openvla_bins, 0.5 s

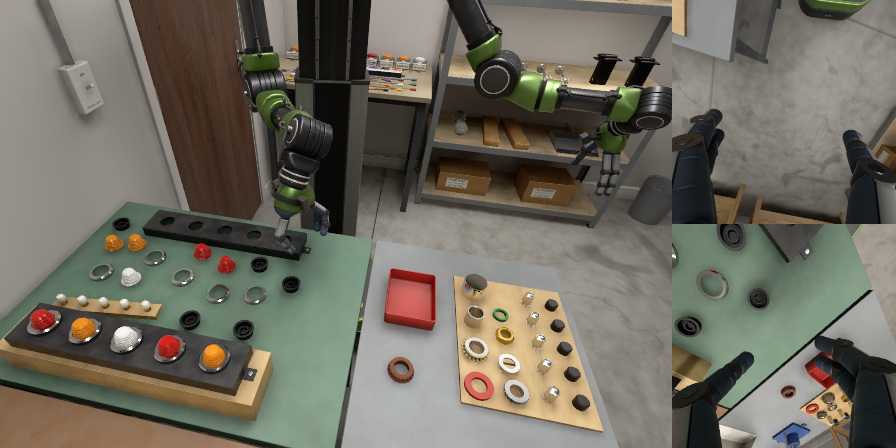R -69 32 841, 17 74 65, 75 -52 41, 66, tips 0 -42 145, 12 41 146, -12 41 146. L 710 -138 1032, -3 76 65, -1 -65 76, 126, tips 0 75 145, 12 -74 147, -12 -74 147. Camera 761, 3 -76 -65

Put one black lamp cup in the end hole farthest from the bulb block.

104 114 126 123 85 125 135 128 128 128 128 128 128 128 128 128 128 128 128 128 128 128 255 128 128 128 128 128 128 128 128 128
